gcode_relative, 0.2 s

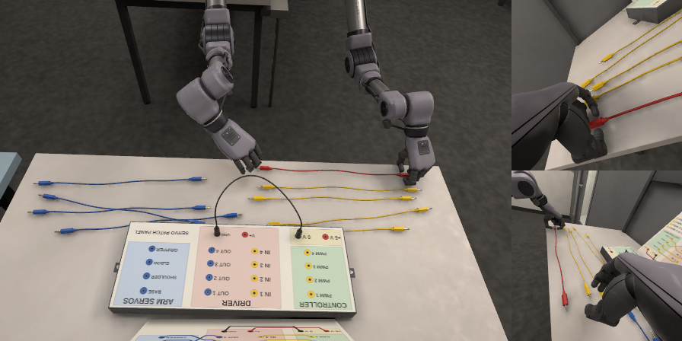R 690 -91 107, -20 22 -96, 67 74 3, 31, tips 15 24 124, 23 70 125, 5 70 125, -13 70 121, -33 71 110. L 662 387 -2, 0 0 -100, -97 -23 0, 11, tips 16 -28 109, 22 -65 109, 5 -43 74, -11 -40 66, -27 -37 60. Base. Camera 1302 -98 839, -61 3 -79, -1 100 4

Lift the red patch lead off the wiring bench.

T1 G91 G1 X0.0 Y0.0 Z0.0 A0.0 B0.0 C0.0 S30.9
T2 G91 G1 X0.0 Y0.0 Z0.0 A0.0 B0.0 C0.0 S2.7
T2 M100 (thumb) 0.0 -4.0 0.0
T2 M100 (index) 0.0 4.0 0.0
